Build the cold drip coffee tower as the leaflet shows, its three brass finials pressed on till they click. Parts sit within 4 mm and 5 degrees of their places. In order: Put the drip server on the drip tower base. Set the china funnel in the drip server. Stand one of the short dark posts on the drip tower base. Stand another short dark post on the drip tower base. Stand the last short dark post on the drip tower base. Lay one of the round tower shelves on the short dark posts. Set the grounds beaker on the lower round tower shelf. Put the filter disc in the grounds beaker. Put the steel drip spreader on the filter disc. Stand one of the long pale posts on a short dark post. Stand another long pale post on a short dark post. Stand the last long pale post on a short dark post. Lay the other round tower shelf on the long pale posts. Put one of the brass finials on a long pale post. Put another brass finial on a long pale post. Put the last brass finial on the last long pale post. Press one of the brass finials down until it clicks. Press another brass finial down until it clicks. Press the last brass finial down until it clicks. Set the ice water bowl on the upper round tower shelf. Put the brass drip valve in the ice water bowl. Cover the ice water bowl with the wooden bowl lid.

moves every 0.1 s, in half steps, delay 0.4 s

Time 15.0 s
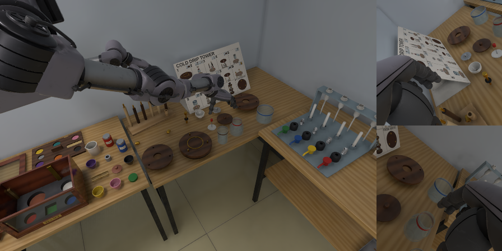C544 R522679461500600500589500546096t515488623i526605624m505606625r484606622l460602603e466591385 L428656502500600500411500454096t515512623i526395624m505394625r484394622l460398603e332606459

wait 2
Lr501511501l500502501
Lr504542494l505524507
Lr505563467l511553495
Lr503549448l512559467
Lr501521458l507537454
Lr500503480l501509467
Lr500501493l499498485
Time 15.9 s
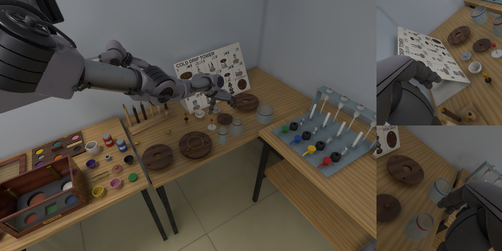C544 R522679461500600500589500546096t515488623i526605624m505606625r484606622l460602603e466591385 L428656502500600500411500454096t515512623i526395624m505394625r487425620l464414609e332606459

Lr500500495l500499494
R509504490501502497500
R522508476506506493500
R535516453508510488500 Ll500500499
